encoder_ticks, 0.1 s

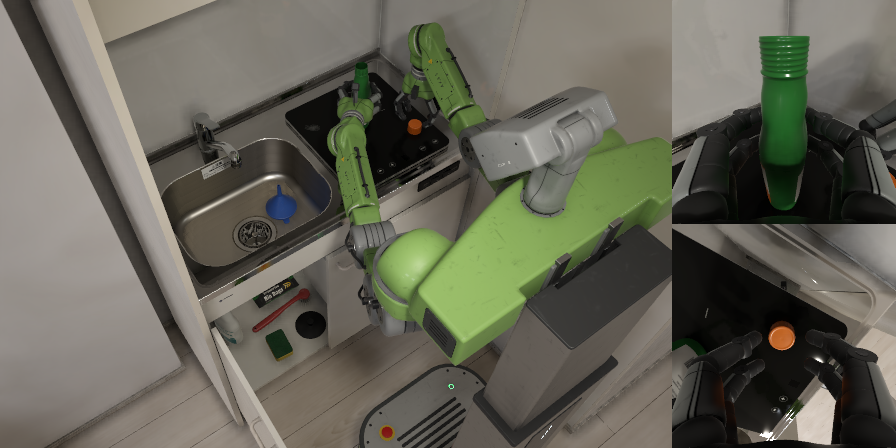R joints 11 37 43 31 122 145 -97, 644 -310 777, 0 0 -100, -88 -48 0, 48, tips 19 -32 147, 18 32 147, -18 32 147, -18 -32 146. L joints -24 32 27 40 53 -34 54, 765 -207 832, 69 -69 -22, -71 -71 0, 37, tips 18 28 146, 18 -25 146, -18 -27 146, -18 30 146. Torso joints 638. Camera -276 593 2004, 49 -33 -81, -57 -82 -1
2176,2473,2540,2398,3440,3694,942,48,19,-32,147,18,32,147,-18,32,147,-18,-32,146,1770,2408,2359,2498,2649,1662,2658,37,18,28,146,18,-25,146,-18,-27,146,-18,30,146,638

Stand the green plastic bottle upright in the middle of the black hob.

2176,2473,2541,2398,3440,3694,942,48,19,-32,147,18,32,147,-18,32,147,-18,-32,147,1770,2409,2352,2498,2655,1666,2649,22,19,-3,133,19,13,128,-17,13,128,-17,-9,128,638
